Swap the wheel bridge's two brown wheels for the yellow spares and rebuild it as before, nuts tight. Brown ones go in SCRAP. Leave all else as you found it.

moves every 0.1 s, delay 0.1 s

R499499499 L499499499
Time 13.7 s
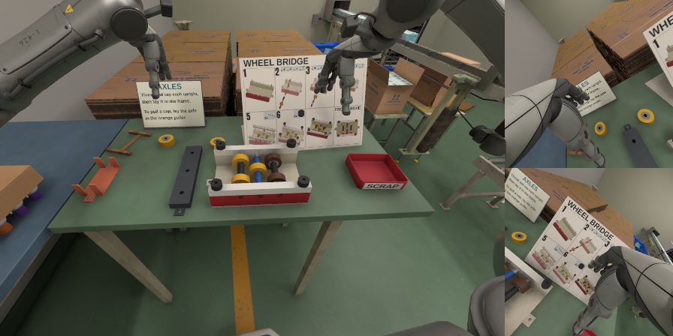C543 R549556374500600500482500598104t509490633i525612635m507613635r489613631e627542320 L444551386500600500518500402104t509510633i525388635m506387635r489387631e387544312

R499497499 L499498499
R499494498e499496502 L500494498e501497500
R500489498e499491501 L500489498e501491501
R500484498e499486501 L499484498e501485501
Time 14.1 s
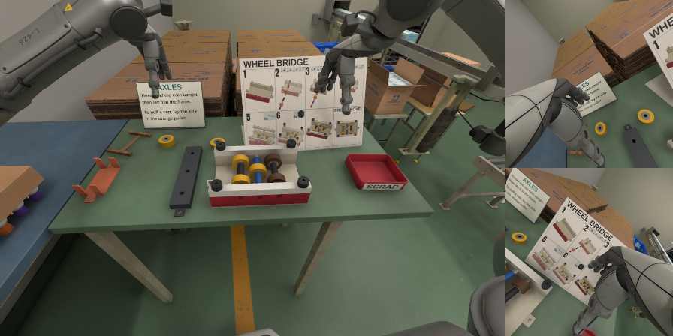C543 R549555374500600500482500598104t509490633i525612635m507613635r489613631e627542320 L444551386500600500518500402104t509510633i525388635m506387635r489387631e387544312

R499480499e498482502 L499480499e501482501
R499475499e498479502 L499476499e501479501
R499473499e497478503 L499474499e502477501
R499476498e498480502 L499476498e501479501
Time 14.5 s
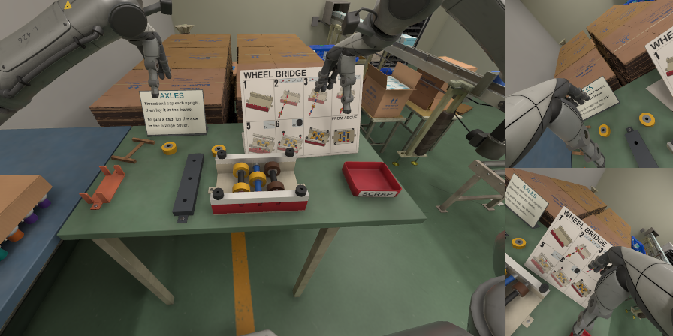C543 R549554374500600500482500598104t509490633i525612635m507613635r489613631e626542320 L444550386500600500518500402104t509510633i525388635m506387635r489387631e387543312

R499478498e498480502 L499477498e501480501
R500478499e499480502 L500478499e501480501
R499478499e499480502 L500478499e501480501
R499476499e498479502 L499477498e501478501
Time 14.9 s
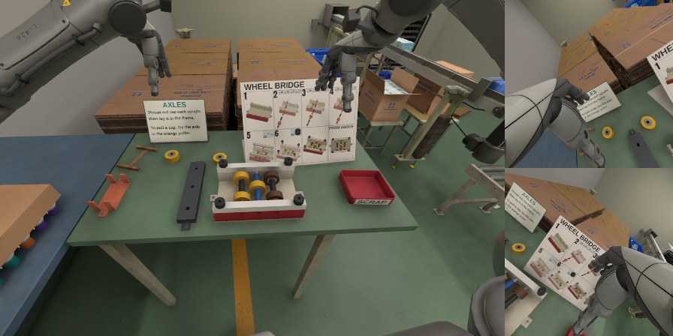C543 R549554374500600500482500598104t509490633i525612635m507613635r489613631e626542320 L444550386500600500518500402104t509510633i525388635m506387635r489387631e387543312

R499478498e499480502 L499478498e501480500
R499478498e499480501 L499478498e501480501
R500479499e499481501 L499480499e501481501
R500480499e499482502 L499481499e501482501
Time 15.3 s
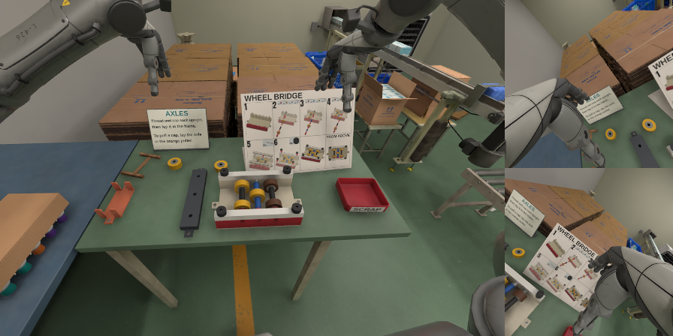C543 R549554374500600500482500598104t509490633i525612635m507613635r489613631e626541320 L444549386500600500518500402104t509510633i525388635m506387635r489387631e387543312

R499478499e498480502 L499478499e501480501
R499479498e498481502 L500478498e501480501
R499479498e499481502 L499479498e501480501
R499478498e498480502 L499478498e501480501
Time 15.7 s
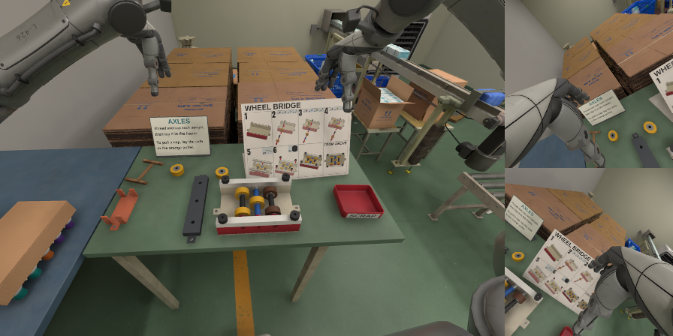C543 R549554374500600500482500598104t509490633i525612635m507613635r489613631e626542320 L444550386500600500518500402104t509510633i525388635m506387635r489387631e387543312

R499477498e498479502 L499477498e501479501
R499476499e498479502 L499477498e501479501
R499478499e498480502 L499479499e501480501
R499480498e499482502 L499480499e501481501
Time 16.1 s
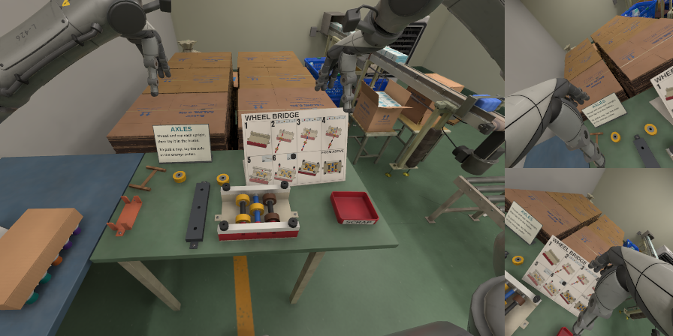C543 R549554374500600500482500598104t509490633i525612635m507613635r489613631e626541320 L444550386500600500518500402104t509510633i525388635m506387635r489387631e387543312

R499480498e499481501 L499480498e501481501
R499482499e499483501 L500482498e501483501
R500487498e499487501 L499487498e500487501
R500492498e499493501 L499492499e500492501
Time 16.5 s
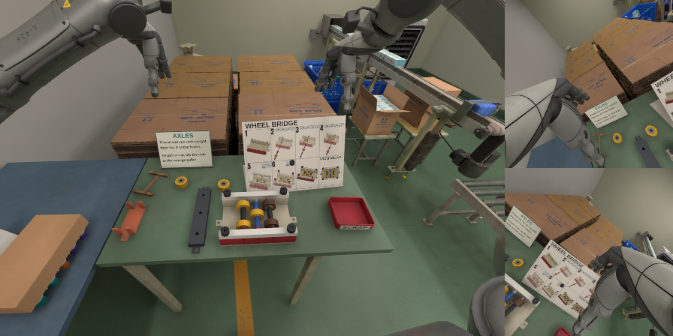C543 R550555374500600500482500598104t509490633i525612635m507613635r489613631e627542320 L444551386500600500518500402104t509510633i525388635m506387635r489387631e387543312

hold
hold
hold
hold
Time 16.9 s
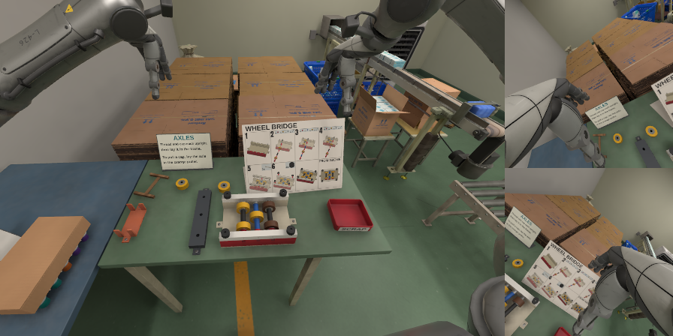C543 R550555374500600500482500598104t509490633i525612635m507613635r489613631e627542319 L444551386500600500518500402104t509510633i525388635m506387635r489387631e387543312

hold
B498498497
B491489484
B482479468
B477472458
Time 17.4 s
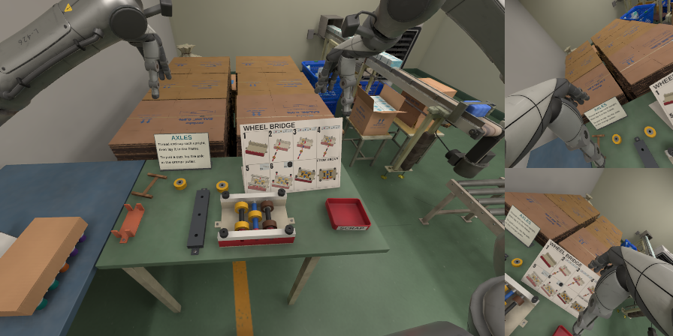C543 R550555373501600499482501598104t509490633i525612635m507613635r489613631e633542315 L445552386501600499518499402104t509510633i525388635m506387635r489387631e393543312

B479474461
R504499498 B486483475
hold
hold
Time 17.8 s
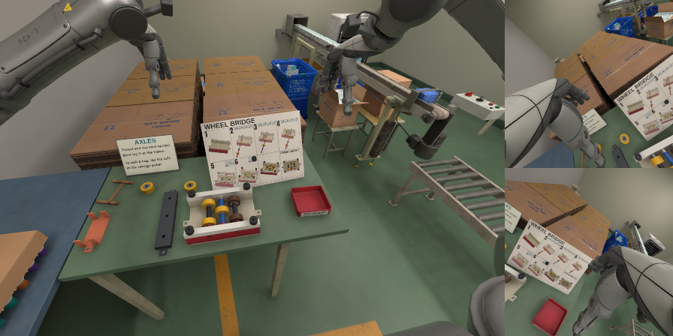C543 R548555374498600500482500598104t509490633i525612635m506613635r489613631e621542322 L443550386498600500517501402104t509510633i525388635m507387635r489387631e381544313

hold
hold
L512494494
hold
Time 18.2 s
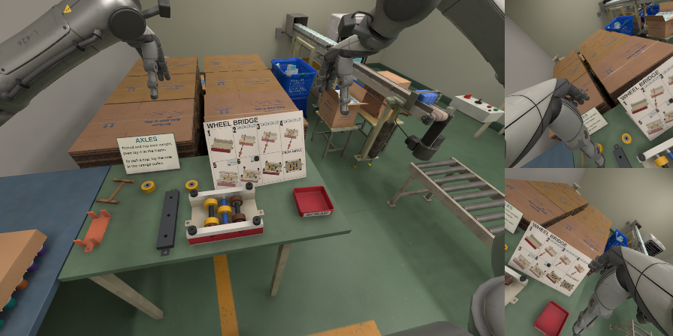C543 R550555374501600499482501598104t509490633i525612635m506613635r489613631e629542318 L445552386501600499518499402104t509510633i525388635m506387635r489387631e389543311

hold
hold
hold
hold
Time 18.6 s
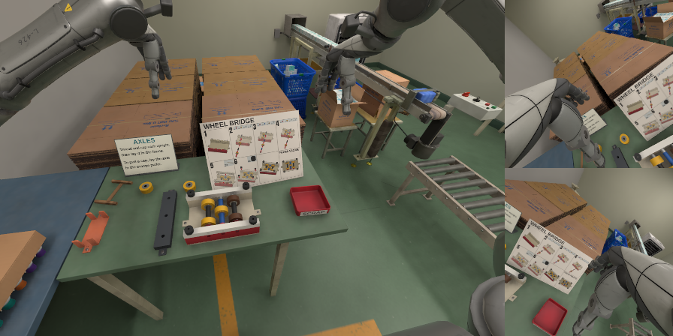C543 R549555374500600500482500598104t509490633i525612635m506613635r489613631e626542320 L444551386500600500518500402104t509510633i525388635m506387635r489387631e386544312

R501499498 Lm500501500
Li497500500m499516499r500509501
L502498497i494500500m498543486r499540495
Li493500500m500558462r500566467
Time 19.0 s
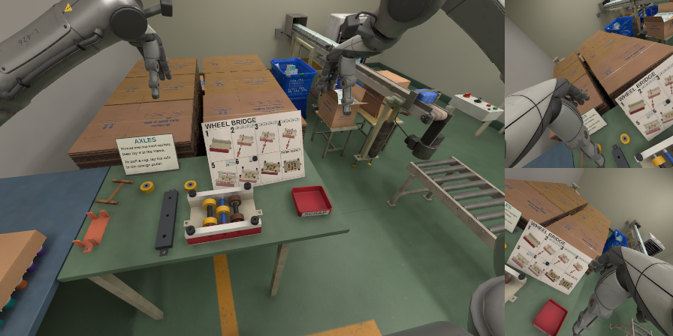C543 R550555374500600500482500598104t509490633i525612635m506613635r489613631e627542319 L444551386500600500518500402101t509510633i523388635m506399635r489394632e387543312

Li495500500m501544450r500554446
Li497500500m502519463r502525453
Lm501504483r501503474
Lm500501495
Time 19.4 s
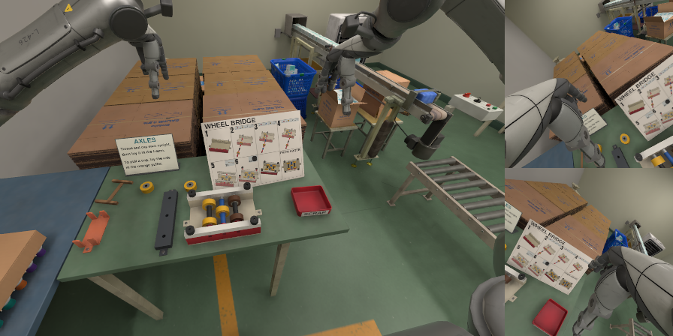C543 R550555374500600500482500598104t509490633i525612635m506613635r489613631e627542319 L444551386500600500518500402074t509510633i517388634m506452583r489457578e387543312

Lr500500495
Rm500499500 Lm500500499r500500498
Ri497500500m499484499r500491501
Ri494500500m498457486r499460495
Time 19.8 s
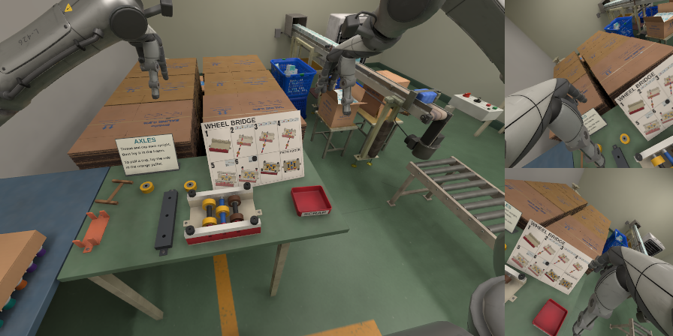C543 R550555374500600500482500598104t509490633i525612635m506611635r489613631e627542320 L444551386500600500518500402073t509510633i516389635m506453580r489457571e387543312

Ri493500499m500442461r500434467
Ri495500499m501456450r500446446
Rm502481463r502475453
Rr501497474
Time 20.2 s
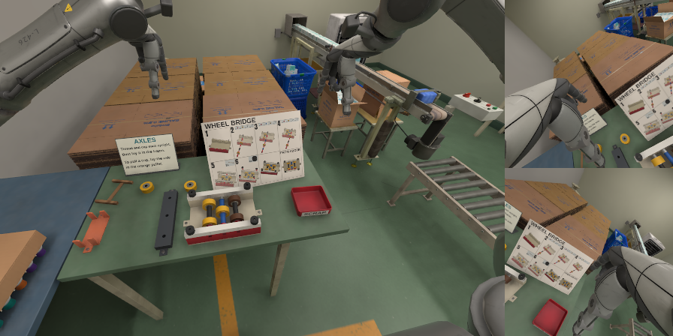C543 R550555374500600500482500598074t509490633i517612634m506549590r488544588e627542320 L444551386500600500518500402073t509510633i516389635m507453580r489457571e387543312

Rm500499495
Rr500500495
Rr500500498
hold
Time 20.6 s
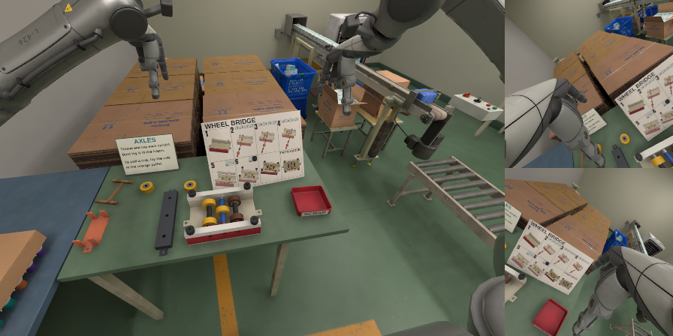C543 R550555374500600500482500598074t509490633i517612634m506547580r489543571e627542320 L444551386500600500518500402073t509510633i516389635m507453580r489457571e387543312

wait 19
R499502499492503506500t501504501i500492502 L497511496508504502500t501496501i500502501
R499507499484506512500t501507501i499489502 L494523494517509505500t501493501i500506501
R498510500480509515500t501510500i499487501 L492531493520514507500t502490501i500509501
R497511500478511517500t502510500i500489500 L492534492520518509500t502490500i500510500
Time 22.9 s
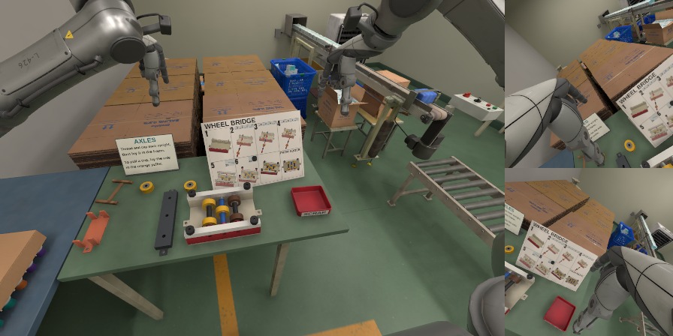C543 R549558373488598484487514598063t510496634i516603636m506547580r489543571e626546321 L443557385495599516508517402065t510504634i516394636m507453580r489457571e378553306

R498512500477512518500t501510500i500490500 L494535492518521511500t502491500i500510500
R499512499477514517500t501510500i500490500 L495534492515523512500t502491500i500510500
R499512499477515516500t502510500i500490500 L496533493512525513500t502491500i500510500
R499513499478515516500t502510500i500489500 L496533493510525514500t502490500i500510500e479517469
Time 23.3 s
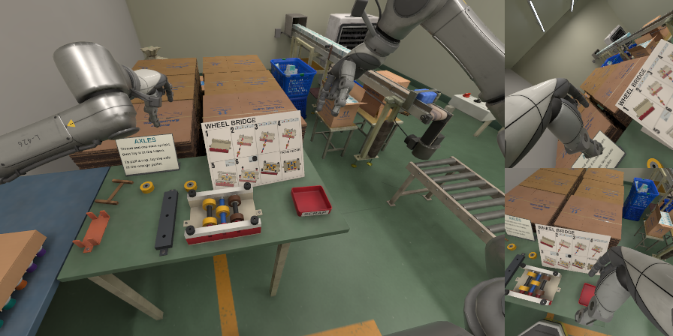C543 R547562373457580458498545589043t512509634i516589636m506547580r489543571e626555321 L440572384489590543473539412046t512492634i516408636m507453580r489457571e367567292

R498513499478516516500t502510500i500489500 L497532494507525515500t502491500i500510500
R498513498478517515500t502510500i500494500 L498531494505526515500t502491500i500510500
R498513498478517514500t501508500i500494500 L498531495503527515500t501492500i500506500
R498513497478517513500t500503500i500498499 L498531495501526515500t501493500i500506499
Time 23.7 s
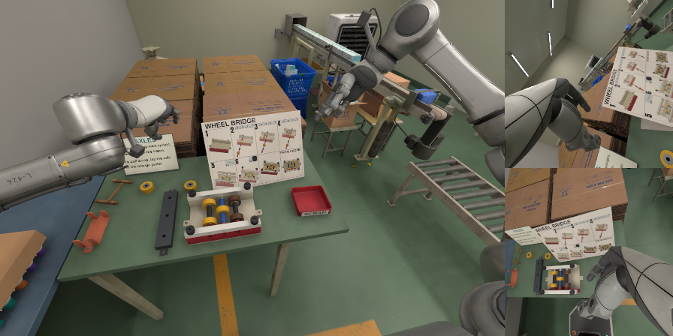C543 R545567372430551450504573568025t514521634i516578636m506547580r489543571e628564318 L440586382488582556433535434028t513480634i517420636m507453580r489457571e360567282

R497513497477517513500t500507498i501486497m500500499r500500499 L499531495499526515500t499499500i500507499
R496513497477518513500t500499500i500499500m500501500r501500500 L500532495496526515500t501486497i502521495m500500498r500500498
R496513497477518512500t500501501r500500501 L500532496493526514500t500499500i499501500m500500501r501500500
R496513496477517512500t500506499i500496499m501500500r500500499 L501532495490525514500t500498500i500499501m500500501r500500501
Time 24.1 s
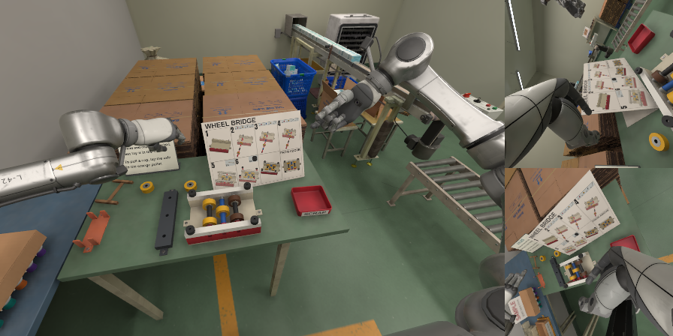C543 R543572372410519460502592538019t514525633i517572635m506547580r490543571e631574313 L440600381492581558407515466010t515471633i518435633m507453579r489457570e359555282

R496513496476517512500t501520496i502482495m500500497r500500497 L502533496487523513500t499504501i498490502m500500501r500500501
R495512496476517511500t500501500i500501500m500500501r499500500 L503534496483522511500
R495512496476517510500t499494501i499510502m500500501r500500501 L506534496478519507500i500497500
R494512495475516510500t498490502m500500502r500500502 L508535495474516504500i500499500
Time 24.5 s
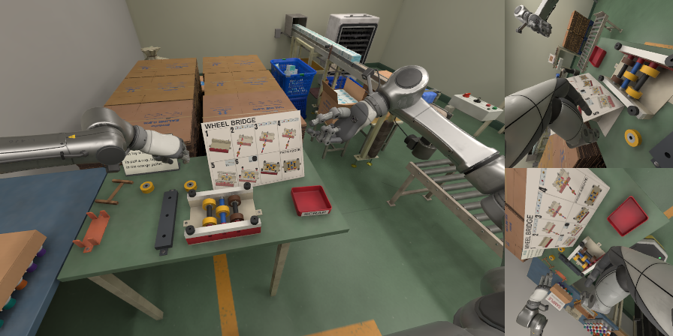C543 R541576372402492483491600503008t516533633i517567634m507547579r489543570e633584306 L441616379494590542400495499018t515474634i516426635m507453580r489457571e368544295

R493512496475516510500 L508534496472511500500
R492512496474516510500 L508533496472507497500
R491511495474515510500 L506532496480503497500
R491510495474514510500 L503528497490501499500
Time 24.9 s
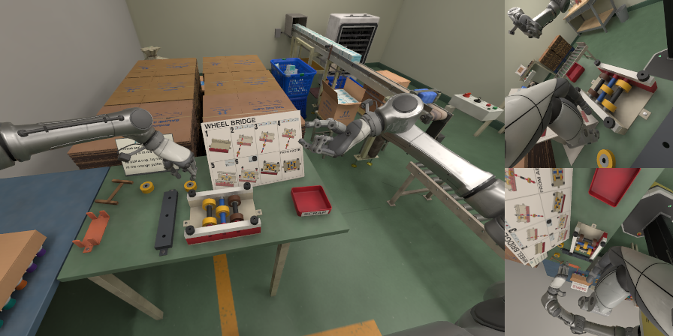C543 R538581372404476514473591469019t515526634i517575635m507547580r489543571e634591298 L444631376500600505401499515018t515474634i516426635m507453580r489457571e381556308

R491510495474514510500 L500517497
R491510495474514509500
R491510495473514509500
R491509497475512508500 L499499499
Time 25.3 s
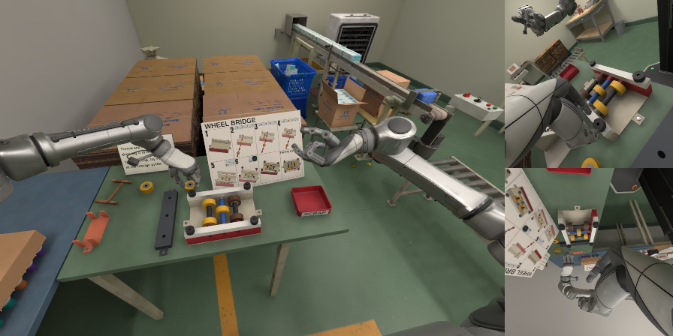C543 R535586372414475544452568445019t515526634i517575635m507547580r489543571e636597291 L445638376500600500401500516018t515474634i516426635m507453580r489457571e383560309

R494505498484507505500
hold
hold
R499499498501500500500
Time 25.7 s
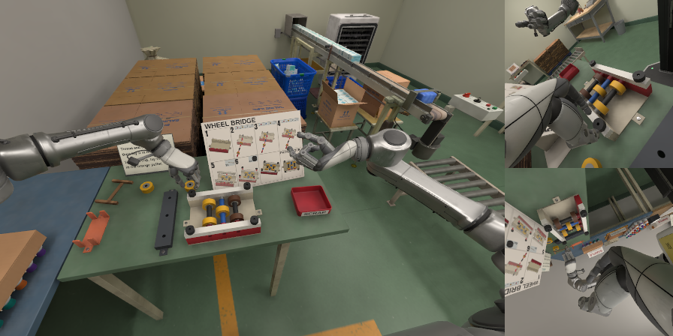C543 R533588372420480557442553438019t515526634i517575635m507547580r489543571e636598290 L445638376500600500401500516018t515474634i516426635m507453580r489457571e383560309

hold
hold
hold
L499499498
R500498498
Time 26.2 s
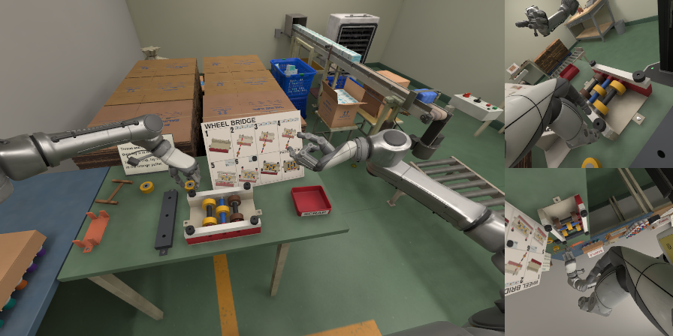C543 R533588372420479557442553438019t515526634i517575635m507547580r489543571e636598290 L445638376500600500401500516018t515474634i516426635m507453580r489457571e383559309

L500498498
hold
R499499498
hold
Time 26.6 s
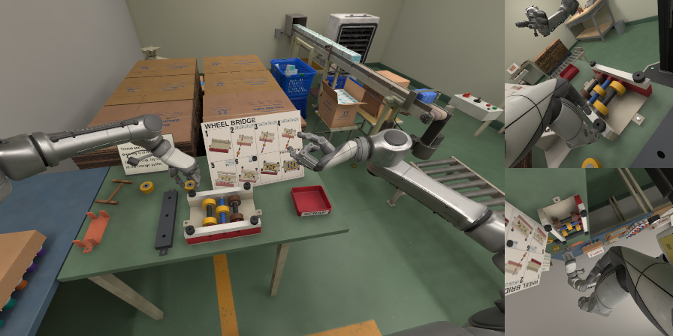C543 R533588372420479557442553438019t515526634i517575635m507547580r489543571e636598290 L445637376500600500401500516018t515474634i516426635m507453580r489457571e383559309

R497502498494503502500
R493505498482508506500
R490508498475511508500
R489509498472512508500
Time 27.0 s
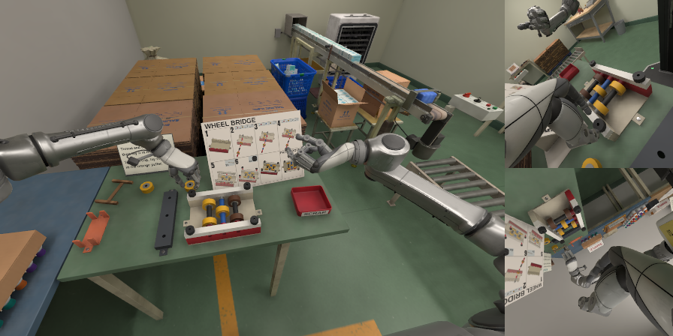C543 R531591372428488568433534434019t515526634i517575635m507547580r489543571e636598288 L445637376500600500401500516018t515474634i516426635m507453580r489457571e383559309

R489509498472511508500
R488509499472511509500
R488509500472512509500
R488508501472511508500
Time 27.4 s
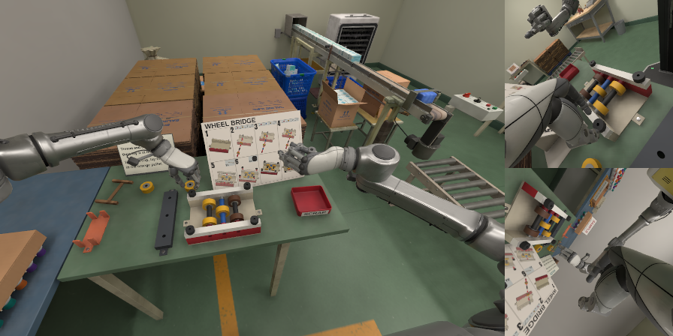C543 R527596373441512580419496441019t515526634i517575635m507547580r489543571e637597289 L445637376500600500401500516018t515474634i516426635m507453580r489457571e383559309

R488508501472511507500
R488509501472511507500
R488510502471512507500
R487510503471512507500
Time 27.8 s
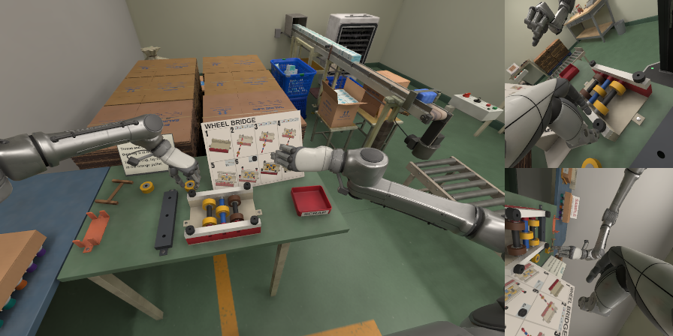C543 R522602375452541578413466464019t515526634i517575635m507547580r489543571e637590295 L445637376500600500401500516018t515474634i516426635m507453580r489457571e383559309

R487510503472513506500
R486510503473513505500
R486511504473514505500
R485512505473515504500
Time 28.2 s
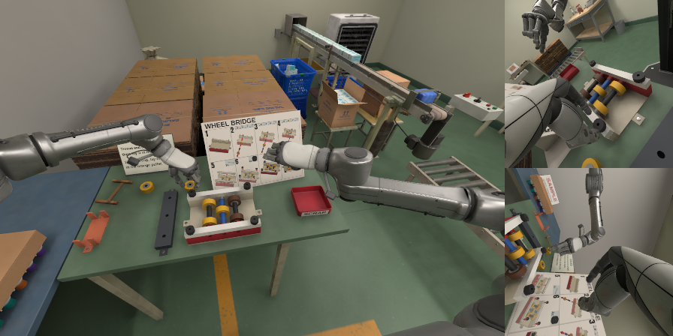C543 R517609376461567563414450501019t515526634i517575635m507547580r489543571e635580305 L445637376500600500401500516018t515474634i516426635m507453580r489457571e383559309

R485512506473516503500
R485512506474518502500
R484513506475519501500
R483513506476520500500
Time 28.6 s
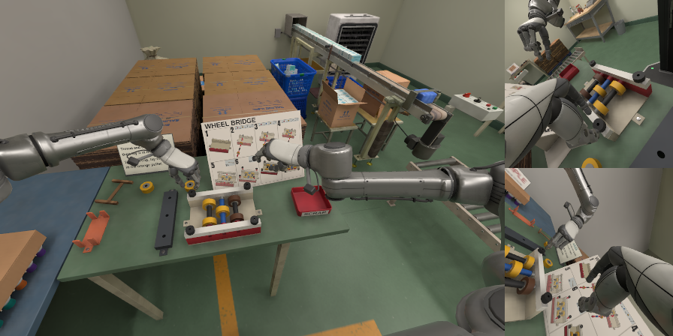C543 R511616379472587540422455543019t515526634i517575635m507547580r489543571e627572318 L445637376500600500401500516018t515474634i516426635m507453580r489457571e383559309

R482513506478522499500
R481514506480523498500
R481515507482525496500
R481515507484526495500
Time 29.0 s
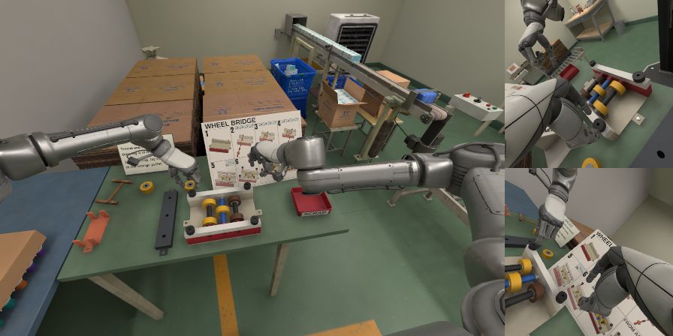C543 R504623381485597518443477579019t515526634i517575635m507547580r489543571e613573330 L445637375500600500401500516018t515474634i516426635m507453580r489457571e383559309

R481515507486527493500e449506529
R480515507488528492500e446505527
R483518506491523493500
R489524503495514495500
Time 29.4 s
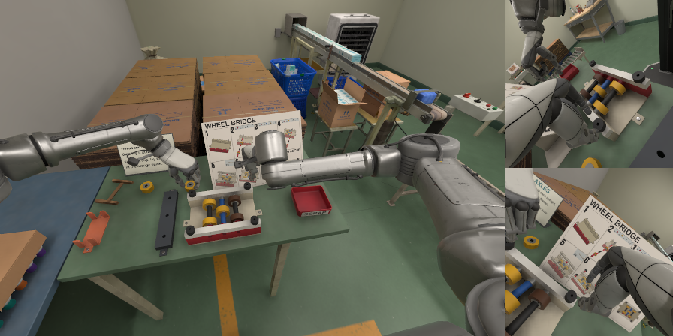C543 R497632384498600502476498597019t515526634i517575635m507547580r489543571e593577340 L445638375500600500401500516018t515474634i516426635m507453580r489457571e384559309

R496521500498507498500
R500510499
hold
R500499499
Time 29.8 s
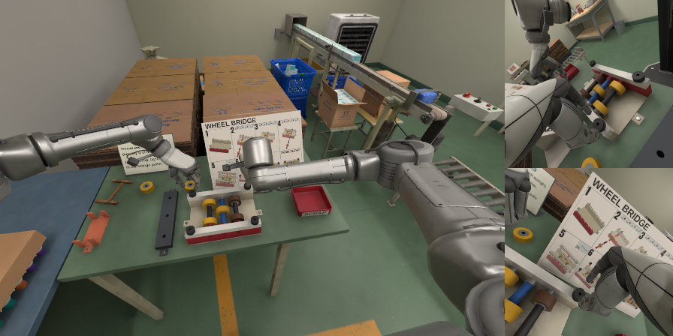C543 R496637384500600500483500598019t515526634i517575635m507547580r489543571e589580340 L445638375500600500401500516018t515474634i516426635m507453580r489457571e383559309

hold
R500504500 L500504499
R501512500 L502512499
R502516499 L503516499e508510505
